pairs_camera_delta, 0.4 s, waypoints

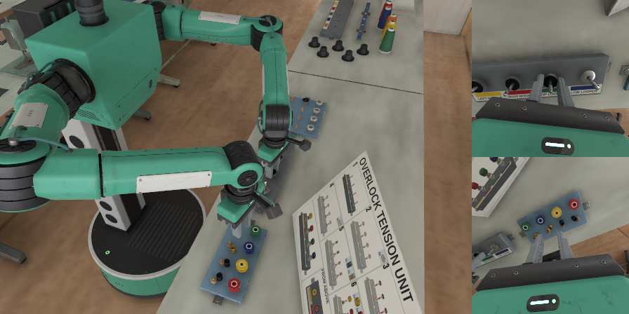R 13 163 814, 2 72 69, -58 57 -58, 27. L 113 43 1087, 1 71 70, -59 57 -57, 25. Base. Camera 848, -2 -71 -70

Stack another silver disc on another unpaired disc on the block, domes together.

R: position x=+0 y=+0 z=+0 rotation rx=-0.1 ry=+0.0 rz=+0.0 | L: position x=-1 y=+1 z=+2 rotation rx=+0.0 ry=+0.0 rz=+0.1 grip=+12 | base forward=+0 left=+0 turn_left=+0.0
